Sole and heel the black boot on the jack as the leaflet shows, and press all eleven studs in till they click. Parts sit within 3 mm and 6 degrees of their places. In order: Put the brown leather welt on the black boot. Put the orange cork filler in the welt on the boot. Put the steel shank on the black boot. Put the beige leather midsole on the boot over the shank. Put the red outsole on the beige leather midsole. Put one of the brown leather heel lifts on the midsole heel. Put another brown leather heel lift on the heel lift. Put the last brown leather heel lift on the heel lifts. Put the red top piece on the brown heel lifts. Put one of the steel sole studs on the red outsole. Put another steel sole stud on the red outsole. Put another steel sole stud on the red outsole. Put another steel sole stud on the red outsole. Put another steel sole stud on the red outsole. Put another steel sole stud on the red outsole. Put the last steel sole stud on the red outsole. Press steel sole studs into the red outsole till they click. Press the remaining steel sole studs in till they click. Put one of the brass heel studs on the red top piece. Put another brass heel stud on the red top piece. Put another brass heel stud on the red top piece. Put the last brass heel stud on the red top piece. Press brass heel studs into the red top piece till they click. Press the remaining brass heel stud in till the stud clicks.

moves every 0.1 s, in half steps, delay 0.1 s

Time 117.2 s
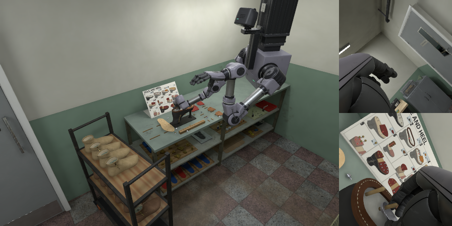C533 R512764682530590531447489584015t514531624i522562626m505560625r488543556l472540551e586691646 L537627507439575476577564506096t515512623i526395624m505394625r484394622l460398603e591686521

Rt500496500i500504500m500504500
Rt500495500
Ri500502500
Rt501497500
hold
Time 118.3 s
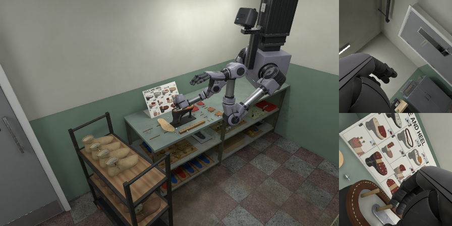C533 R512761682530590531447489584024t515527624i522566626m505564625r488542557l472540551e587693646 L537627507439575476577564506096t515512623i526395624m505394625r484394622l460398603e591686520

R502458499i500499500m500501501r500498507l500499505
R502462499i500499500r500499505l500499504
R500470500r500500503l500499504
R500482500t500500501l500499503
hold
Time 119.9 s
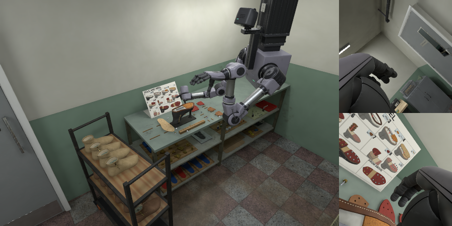C533 R527752700524595518473488595055t515512625i524582626m505582626r489540566l473538559e604705658 L537627507439575476577564506096t515512623i526395624m505394625r484394622l460398603e591686520

R573500590492538516500
R579500593492538519500
R576498590492538519500
R576498590492540516500
R567498582492534513500
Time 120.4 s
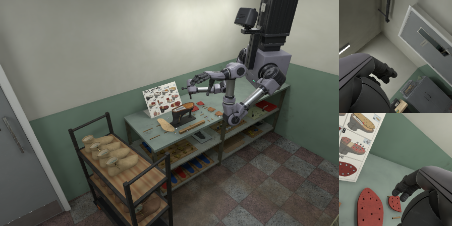C533 R548752725510599504512495599077t515501625i525592626m505593626r489540566l473538559e622708684 L537627507439575476577564506096t515512623i526395624m505394625r484394622l460398603e591686520

R558500566494528512500
R546500550494522509500
R532500539498516507500
R516498521498508504500
R505500506
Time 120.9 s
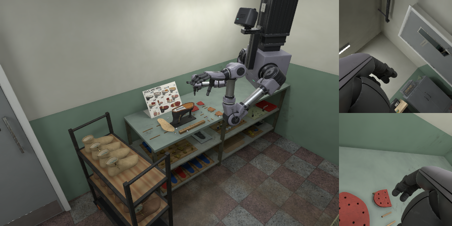C533 R559752739501600498532501595077t515501625i525592626m505593626r489540566l473538559e631704697 L537627507439575476577564506096t515512623i526395624m505394625r484394622l460398603e591686520

hold
R500500500
hold
B503501499
B508504498
B514508497
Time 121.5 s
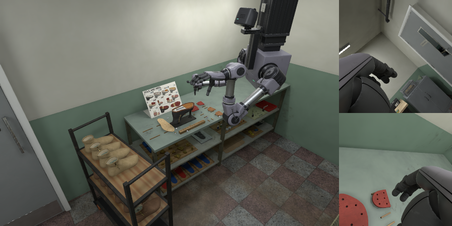C533 R560752740501600498533502594077t515501625i525592626m505593626r489540566l473538559e632703699 L537628507439575476577564506096t515512623i526395624m505394625r484394622l460398603e591686520

B519511497
B525514495
B531517494
B536519493
B541521492
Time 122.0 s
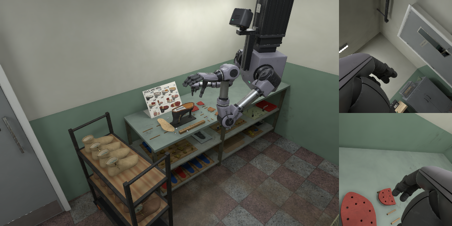C533 R552752735501600498534502594077t515501625i525592626m505593626r489540566l473538559e623703692 L525628502438575477577564505096t515512623i526395624m505394625r484394622l460398603e579686515

B546524491
B550527490
B554529489
B557530488
B560532488
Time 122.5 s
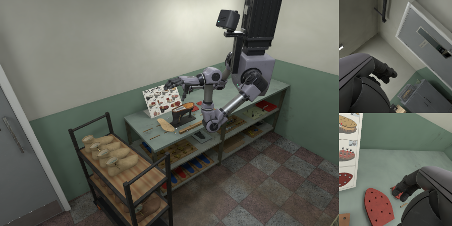C533 R533752724500600498537502593077t515501625i525592626m505593626r489540566l473538559e603703680 L499627492438575479577564502096t515512623i526395624m505394625r484394622l460398603e553686504

B562533488
B564534487
B567535486
B567536487
B569537487
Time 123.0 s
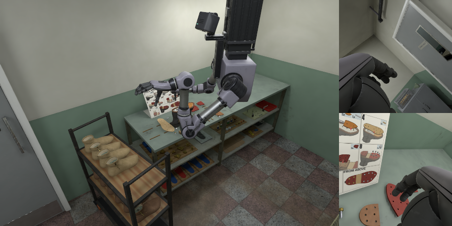C533 R507752711500600497541502591077t515501625i525592626m505593626r489540566l473538559e575703664 L462627481437575482577564498096t515512623i526395624m505394625r484394622l460398603e517686490

B568536487
B568535486
B567535486
B565535487
B563534487
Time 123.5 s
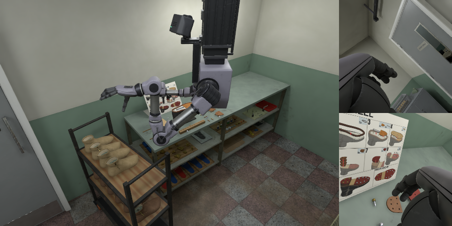C533 R475752697500600498546502589077t515501625i525592626m505593626r489540566l473538559e538703644 L418627470436575485576564494096t515512623i526395624m505394625r484394622l460398603e470686474

B562533488
B560531488
B555529489
B552528489
B548526491
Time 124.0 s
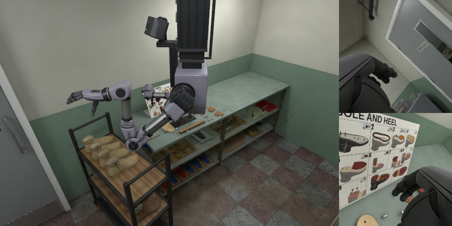C533 R452752688500600498550502587077t515501625i525592626m505593626r489540566l473538559e516703634 L387627463435575488576564491096t515512623i526395624m505394625r484394622l460398603e442686467

B543523492
B538520492
B533518493
B527515495
B522512496
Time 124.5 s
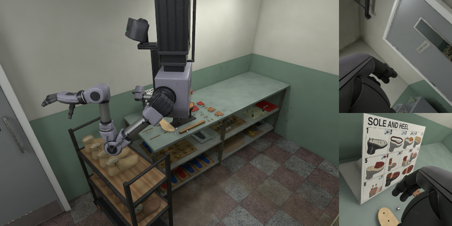C533 R433752681500600498552502585077t515501625i525592626m505593626r489540566l473538559e493703625 L360627458435575490576564489096t515512623i526395624m505394625r484394622l460398603e414686460

B516508497
B510505498
hold
hold
hold
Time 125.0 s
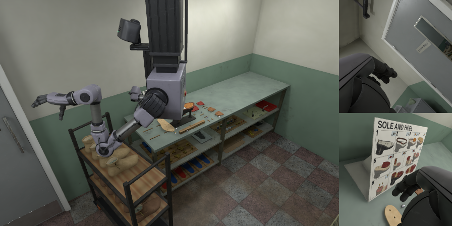C533 R428752679500600498553502585077t515501625i525592626m505593626r489540566l473538559e489703623 L353627457435575490576564488096t515512623i526395624m505394625r484394622l460398603e409686459

hold
hold
R517504489498506501500
R536510478498512501500
R557516466497520502500
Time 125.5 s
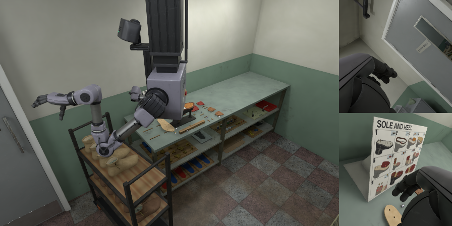C533 R429752679500600497554503584077t515501625i525592626m505593626r489540566l473538559e490703623 L353627457435575490576564488096t515512623i526395624m505394625r484394622l460398603e409686459

R571518458496526505500
R585520450496530505500
R593524444494532505500
R595524443494534505500
R590522447494532505500
